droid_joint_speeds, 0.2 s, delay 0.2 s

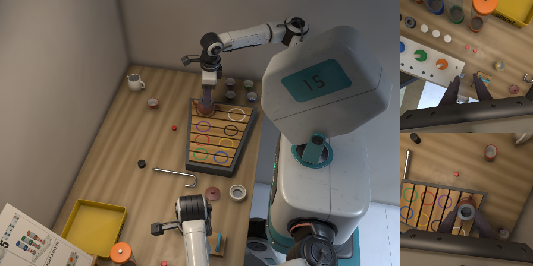R joints 126 76 -117 111 -81 90 24, 408 -386 108, 6 1 -100, 17 -99 0, 50. L joints 105 59 -85 129 -72 99 -77, 330 220 138, 0 0 -100, 52 -86 0, 41. Torso joints 292. Base. Camera 231 609 1159, 13 -62 -78, -98 -19 -1

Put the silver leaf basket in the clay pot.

[0.00, 0.00, 0.00, 0.00, 0.00, 0.00, 0.00, 0.52, 0.00, 0.00, 0.00, 0.00, 0.00, 0.00, 0.00, 0.68, 0.000, 0.000, 0.000, 0.00]
